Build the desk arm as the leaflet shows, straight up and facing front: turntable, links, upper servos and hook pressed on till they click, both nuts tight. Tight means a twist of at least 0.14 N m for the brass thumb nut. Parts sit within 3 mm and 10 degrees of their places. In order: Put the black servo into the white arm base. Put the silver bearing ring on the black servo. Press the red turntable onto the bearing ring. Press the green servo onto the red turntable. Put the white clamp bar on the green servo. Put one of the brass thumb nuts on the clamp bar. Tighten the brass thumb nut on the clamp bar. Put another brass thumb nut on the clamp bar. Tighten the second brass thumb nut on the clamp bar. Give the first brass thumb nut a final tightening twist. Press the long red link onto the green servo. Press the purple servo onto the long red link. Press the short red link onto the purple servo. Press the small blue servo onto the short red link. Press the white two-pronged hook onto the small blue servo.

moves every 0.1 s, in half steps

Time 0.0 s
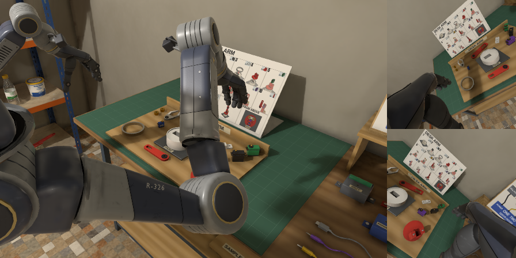C533 R518587412500600500563500577096t515488623i521606624m504606625r487607622l472604602e508585330 L415595464500600500437500423096t515512623i521394624m504394625r487393622l472396602e341594429

R500498497 L500498497
B502500497
B507500488
B513500475
B519499463
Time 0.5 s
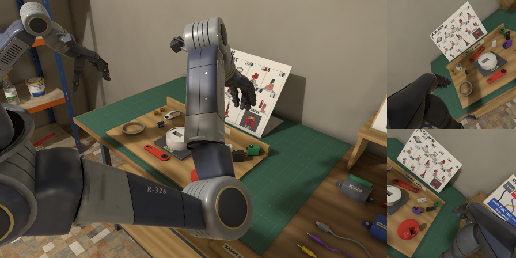C533 R525587408500600500568500574096t515488623i521606624m504606625r487607622l472604602e511585328 L425594465500600500433500426096t515512623i521394624m504394625r487393622l472396602e347594434

B525499453
B530499444
B534498437
B537498431
B540498426
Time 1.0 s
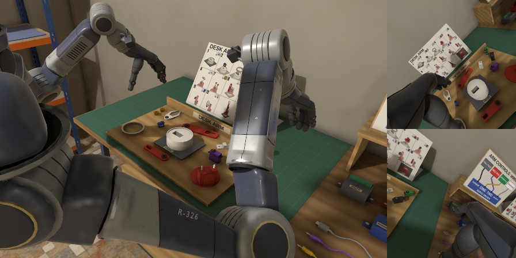C533 R556587387500600500583500556096t515488623i521606624m504606625r487607622l472604602e521585314 L472595466500600500417500444096t515512623i521394624m504394625r487393622l472396602e385594453

R494498498 B540497425
B539497427
B538498429
B536498433
B532498439
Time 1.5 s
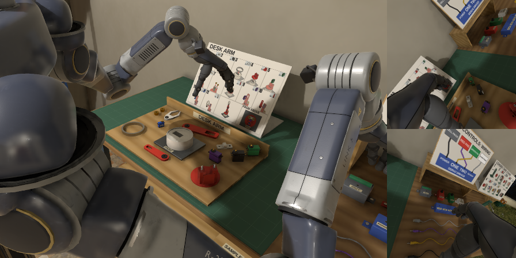C533 R582587355500600500595500531096t515488623i521606624m504606625r487607622l472604602e529585293 L523595454500600500405500469096t515512623i521394624m504394625r487393622l472396602e437594465

B528498448
B522499458
B516500469
B510500480
hold
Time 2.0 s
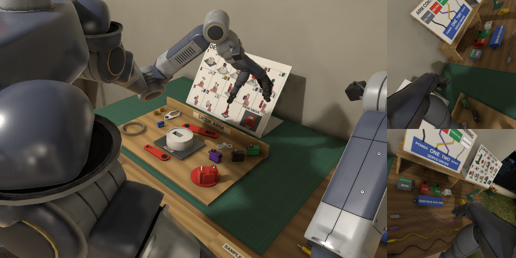C533 R591587337500600500598500519096t515488623i521606624m504606625r487607622l472604602e531585281 L545595443500600500402500481096t515512623i521394624m504394625r487393622l472396602e465594465

hold
L496498499
hold
hold
hold
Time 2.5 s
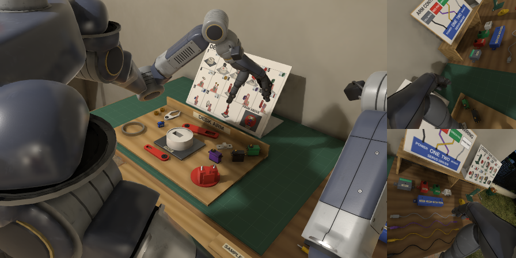C533 R591587338500600500598500519096t515488623i521606624m504606625r487607622l472604602e531585281 L544595443500600500402500481096t515512623i521394624m504394625r487393622l472396602e465594464

hold
hold
hold
hold
Li501500500r500508501l500501501
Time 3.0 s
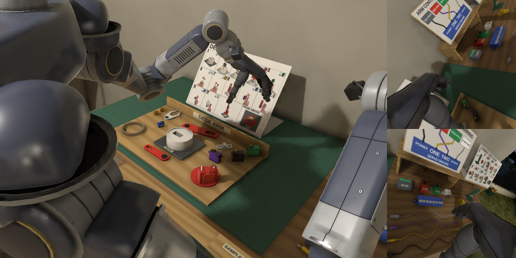C533 R590587338500600500598500519096t515488623i521606624m504606625r487607622l472604602e531585281 L544595443500600500402500481096t515512623i521394624m504394625r487393622l472396602e465594464

Li502500500m501500500r500538496l502520507
Li502500500m502500500r502563471l505552498
Lr502552451l507562471
Lr502525452l505540452
Lr501504474l502512464
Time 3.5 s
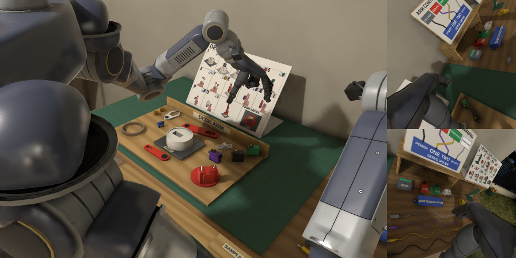C533 R591587338500600500598500519096t515488623i521606624m504606625r487607622l472604602e531585281 L544595443500600500402500481096t515512623i523394624m506394625r490460571l479463569e465594464

Ll500499483
Lr500500498
R489498488504500498500 L498504499500506500500t500492501i500511501m500508500r500500498l500500497
R473494470510500498500 L499512502500518500500t500488501i500515501m500512500
R454492446517498496500 L497524503500534500500t500488501i501513500m500512500
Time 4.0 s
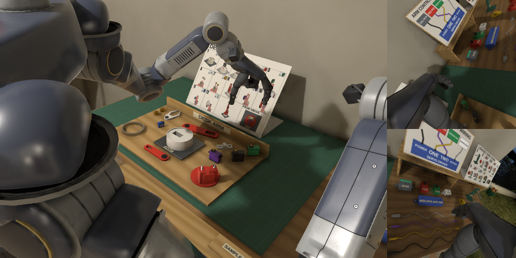C533 R587586334501600505598498519096t515488623i521606624m504606625r487607622l472604602e529587279 L544597444500600500400500491082t515503624i523407625m506403625r490460566l478461560e464595464

R437488426523496491500 L495534506500546500500t500488500i501511500m500512500
R426486414529496491500 L495540506500554500500t500487500i500512500m500512500
R423486411529498491500 L496542507500556497500t500488500i500512500m500512500
R424488410529498491500e409560468 L498542509500556497500t500488500i500512500m500512500
R425490413529496491500e409554478 L499542510500556500500t500489500i500510500m500512500
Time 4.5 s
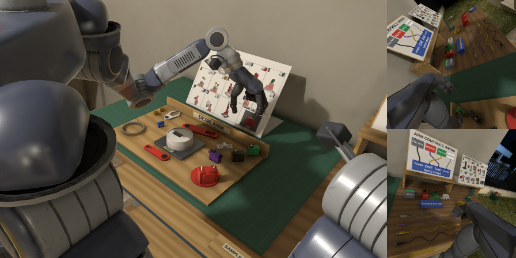C533 R567583311511594532597482519096t515488623i521606624m504606625r487607622l472604602e507605267 L544608446500600500409500542046t515484624i524425625m506422625r490460566l478461560e458600462

R425488413529496491500 L498542509500558500500t500490500i500505500m500507500
R423488411531496492500 L498542509500558500500t500498500i500503500m500505500
R431490418528496492500 L498542509501556498500t500497500m500503500
R442492430522496493500 L497542510501556498500t500498499i500503499m500502499e519484508
R454494446517498496500 L497542510500558500500t501488498i499506499m500506499r500499498l501499498e526478509
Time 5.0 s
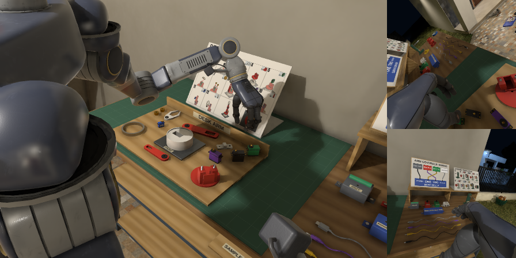C533 R549580290518582554594469516096t515488623i521606624m504606625r487607622l472604602e487616268 L544621449500600500444500583031t515477624i524431625m506430625r490460566l478461560e461598463

R467496462513498498500 L498542509500558500500t500498500i500501500m500501500r500499500l501500500e535480506
R480498478507498498500 L498542506500556500500t500493499i500503500m500504499r500500499l501500499e537480503
L498542506501556498500t499505501i500497501m500498501r500500501l500500501
R497498497502500501500 L496542507501550498500
L498542506500536500500r500500501l500500501
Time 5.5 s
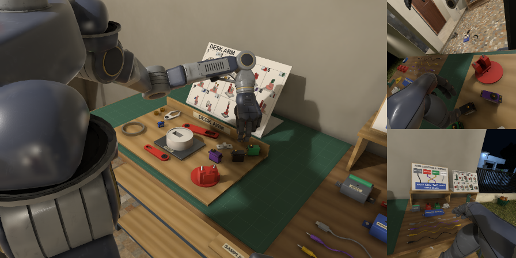C533 R546579286519579558593467515096t515488623i521606624m504606625r487607622l472604602e484617268 L543633451500600500492500600029t515475624i523431626m506431625r490459566l479461559e471593463

L499538504500522500500
L497534500
L496524499
L497510500
hold
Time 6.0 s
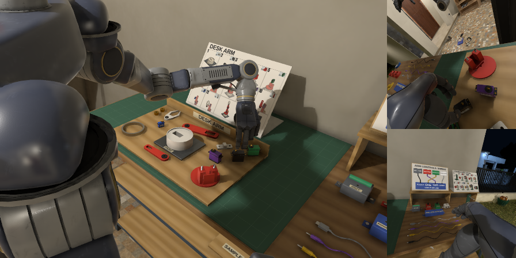C533 R546579286518579558593468515096t515488623i521606624m504606625r487607622l472604602e484617268 L543640451500600500498500600031t515476624i523431626m506431626r490460566l479461560e473594462

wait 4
R496500499
L496498499
hold
L498498499
hold
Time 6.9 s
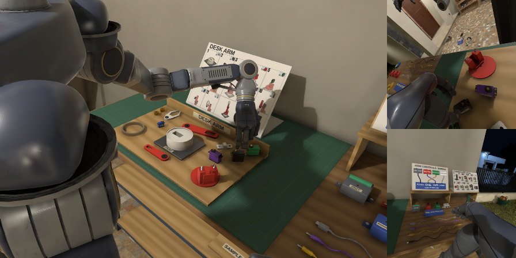C533 R546579286518579558593468515096t515488623i521606624m504606625r487607622l472604602e484617268 L543639451500600500498500600031t515476624i523431626m506431626r490460566l479461560e473594462

L500504500
L501516498501502498500
L501526498
L500530500
L498528499
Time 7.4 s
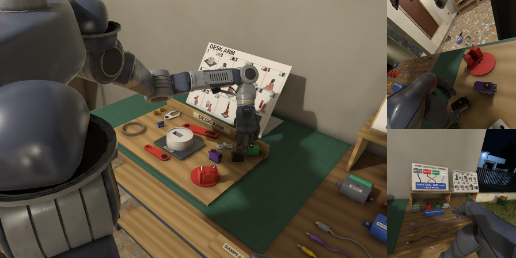C533 R546579286518579558593468515096t515488623i521606624m504606625r487607622l472604602e484617268 L544645451500600500499500600031t515476624i523431626m506431626r490460566l479461560e474595460

L498526499
L498520499
L497512500
L497506500
hold
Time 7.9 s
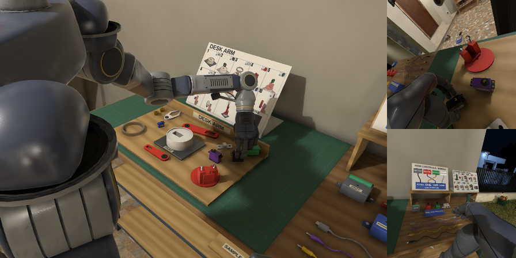C533 R546579286518579558593468515096t515488623i521606624m504606625r487607622l472604602e484617268 L544650451500600500499500600031t515476624i523431626m506431626r490460566l479461560e474596459

L498500499
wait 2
Lt500494500i500506500m500506500
hold
Li500506500m500506500
Lt500496500i500506500m500506500
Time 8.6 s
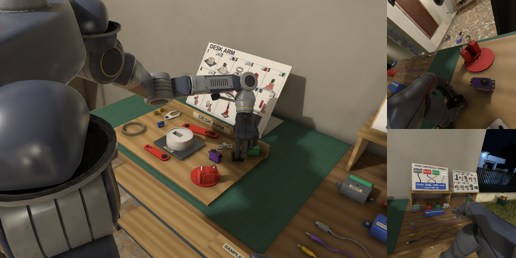C533 R546579286518579558593468515096t515488623i521606624m504606625r487607622l472604602e484617268 L544650451500600500499500600020t515471624i523436626m506436626r490460566l479461560e474596459

Lt500496500i500506500m500506500
Lt500499500i500502499m500501499
Lt501494498i500503498m500502498r500500499l500500499
Lt501489497i499504498m500504498r500500497l500500497
Lt502487496i499505498m500505498l501500497
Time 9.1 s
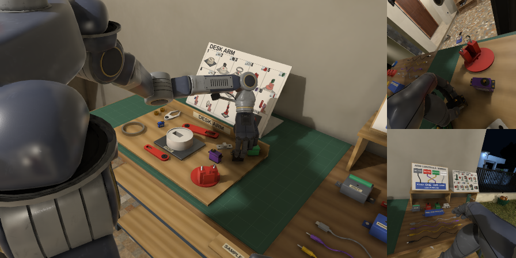C533 R546579286518579558593468515096t515488623i521606624m504606625r487607622l472604602e484617268 L544650451500600500499500600016t515470624i524439625m506439625r490460565l479461558e474596459

Lt501489497r500500497
Lt501489497i499507499m500506498r500500497l501499498
Li499507498l501500498
Lr500500497l500500498
Ll500500498
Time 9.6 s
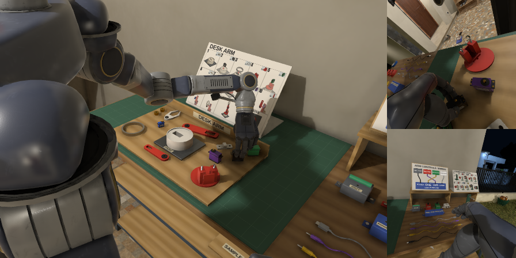C533 R546579286518579558593468515096t515488623i521606624m504606625r487607622l472604602e484617268 L544650451500600500499500600016t515470624i524439625m506439626r490460560l479461555e474596459

Li499506498r500499497l500500498
L498494499
L498490499r500499498l500499498
L497484500e501490508
L497478500
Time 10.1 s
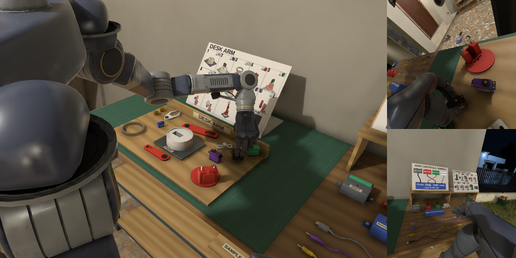C533 R546579286518579558593468515096t515488623i521606624m504606625r487607622l472604602e484617268 L544648451500600500499500600016t515470624i524439625m506439626r490459557l479460552e474595460

L497462500r499499499l500499499
L498442499
L498434499
L498442499
L497456500
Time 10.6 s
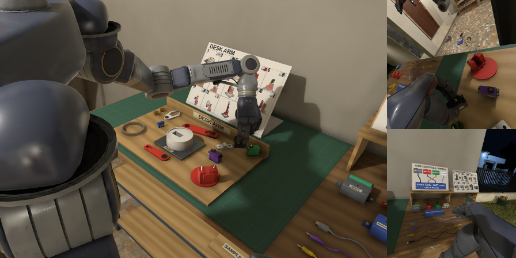C533 R546579286518579558593468515096t515488623i521606624m504606625r487607622l472604602e484617268 L544634451501600501499499600016t515470624i524439625m506439626r490458556l478459551e474592463

L497470500
L498480499
L498490499
hold
hold
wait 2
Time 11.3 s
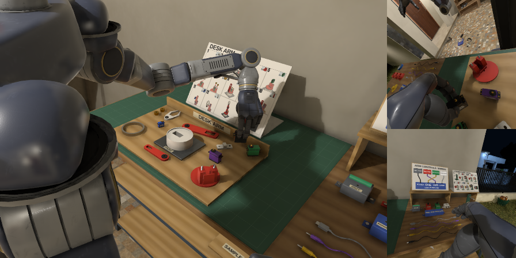C533 R546579286518579558593468515096t515488623i521606624m504606625r487607622l472604602e484617268 L544630451500600500499500600016t515470624i524439625m506439626r490458556l478459551e474590463

L497500500
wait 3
B500500502
B500498509
B501496519
B501495530
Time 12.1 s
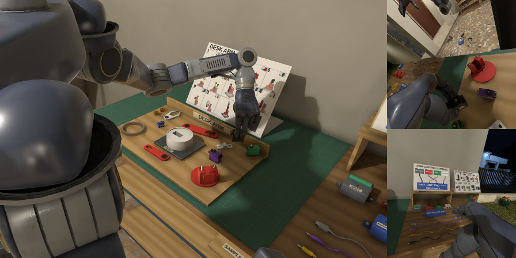C533 R548579289517579558593468517096t515488623i521606624m504606625r487607622l472604602e486617269 L541630453500600500496500600016t515470624i524439625m506439626r490458556l478459551e471591464

B501494539
B502492547
B503491555
B503490562
B503488567
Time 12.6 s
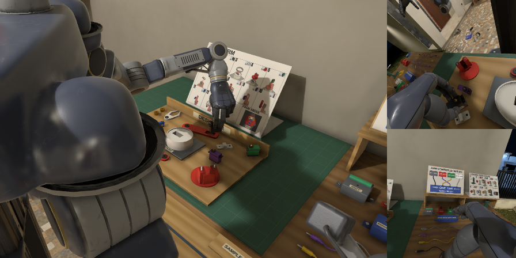C533 R560579307505579561588468535096t515488623i521606624m504606625r487607622l472604602e503617276 L521630467500600501477500597016t515470624i524439625m506439626r490458556l478459551e451590464

B503487572
B503488575
B503488577
L498500499 B503487578
B504487578
